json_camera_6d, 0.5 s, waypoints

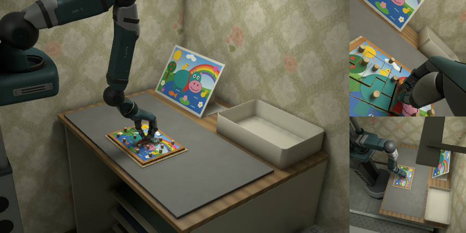R -111 76 1605, 4 88 48, 90 -24 36, 3, tips 15 37 125, 21 58 126, 5 53 125. Camera 850, 2 -89 -45
{"arm": {"position": [-0.111, 0.076, 1.605], "rotation": [-0.431, -0.419, 0.799, 0.901, -0.236, 0.363], "gripper": 0.003, "thumb": [0.015, 0.037, 0.125], "index": [0.021, 0.058, 0.126], "middle": [0.005, 0.053, 0.125]}}

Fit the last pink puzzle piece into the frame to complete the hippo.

{"arm": {"position": [-0.111, 0.081, 1.608], "rotation": [-0.434, -0.414, 0.800, 0.900, -0.242, 0.363], "gripper": 0.000, "thumb": [0.015, 0.043, 0.123], "index": [0.020, 0.053, 0.124], "middle": [0.005, 0.052, 0.125]}}
